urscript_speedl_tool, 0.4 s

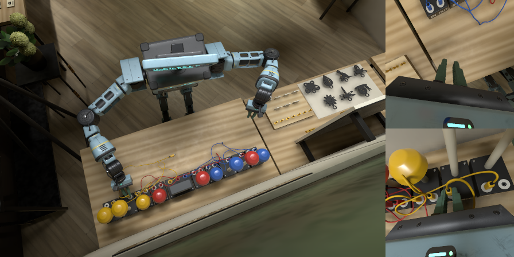R -323 1331 71, 25 73 -64, -93 0 -36, 13. L 420 1204 538, -4 98 -18, -96 1 28, 16. Base. Camera 2208, 4 94 35, 100 -5 0

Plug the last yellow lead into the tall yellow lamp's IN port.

speedl(in_tool([0.000, 0.000, 0.006, 0.01, -0.01, -0.01]), a=5) # right
rq_move(255) # right
speedl(in_tool([0.000, 0.000, 0.000, 0.00, 0.00, 0.00]), a=5) # left
rq_move(218) # left
set_base([0.000, 0.000, 0.000])
